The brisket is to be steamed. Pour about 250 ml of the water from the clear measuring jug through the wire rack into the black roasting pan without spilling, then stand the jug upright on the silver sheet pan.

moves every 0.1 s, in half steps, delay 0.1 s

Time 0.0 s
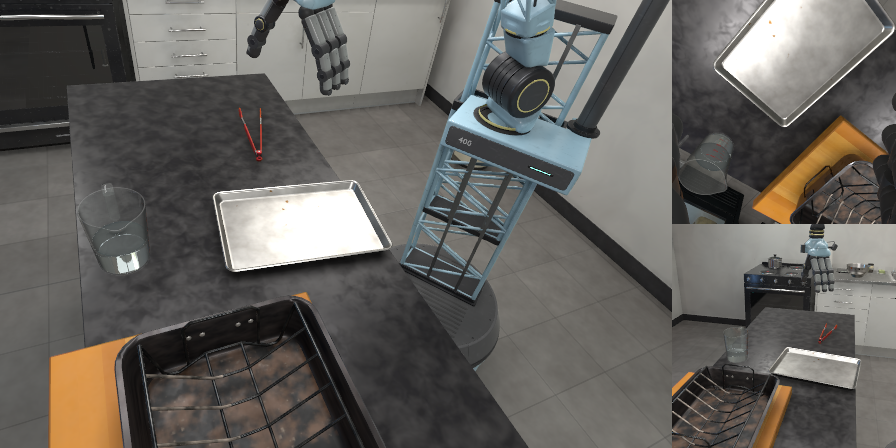C542 R488588460500600500586500449152t500408676i530590678m500590678r470590678e587497516

hold
R498502500500504500500t500503500i500497500m500497500r500497500
R496506499502508499500t500505500i500495500m500495500r500495500
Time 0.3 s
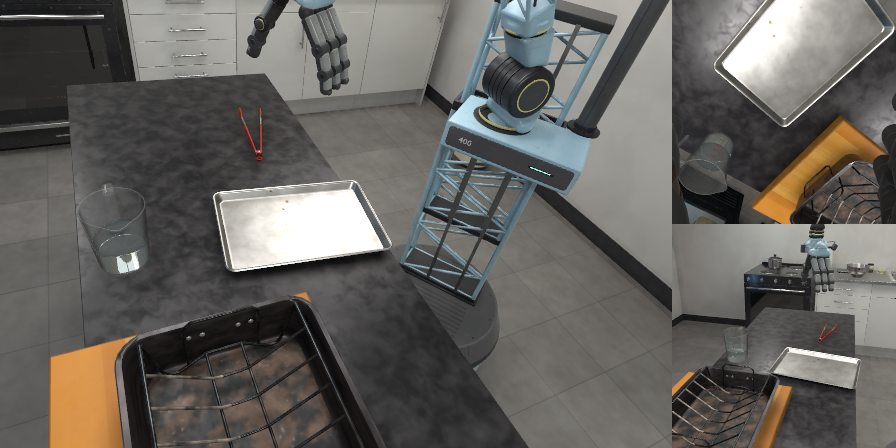C542 R488588460500600500585500448152t500408676i530590678m500590678r470590678e587497516

R490510498502516499500
R486514497505524497500t500504500i500496500m500496500r500496500
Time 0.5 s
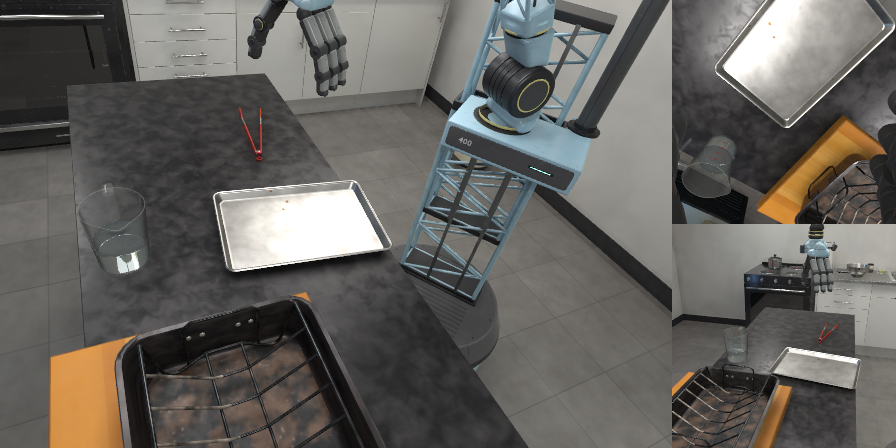C542 R487589460501600501583500443150t500412676i530585678m500585678r470585678e585498515

R482518498505530495500t500503500i500496500m500496500r500496500
R478522497506534493500t500503500i500496500m500496500r500496500
